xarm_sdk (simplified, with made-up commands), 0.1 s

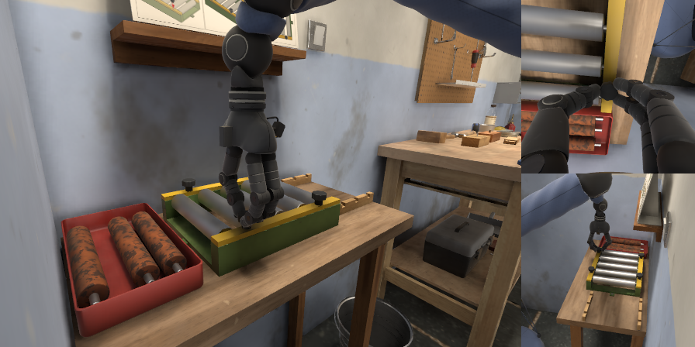R 648 109 100, 0 0 -100, -95 31 0, 19, tips 0 -23 176, 15 17 176, -15 19 176. Base. Camera 391 475 298, 51 -82 -27, -84 -54 2
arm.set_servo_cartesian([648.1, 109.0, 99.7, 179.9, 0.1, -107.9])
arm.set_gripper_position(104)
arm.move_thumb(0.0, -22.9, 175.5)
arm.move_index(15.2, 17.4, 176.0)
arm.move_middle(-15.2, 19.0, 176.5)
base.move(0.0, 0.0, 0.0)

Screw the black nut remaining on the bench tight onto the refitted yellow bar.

arm.set_servo_cartesian([648.3, 109.8, 100.6, 180.3, 0.1, -131.3])
arm.set_gripper_position(20)
arm.move_thumb(0.0, 3.2, 163.8)
arm.move_index(15.2, 1.6, 169.8)
arm.move_middle(-15.2, 0.8, 169.3)
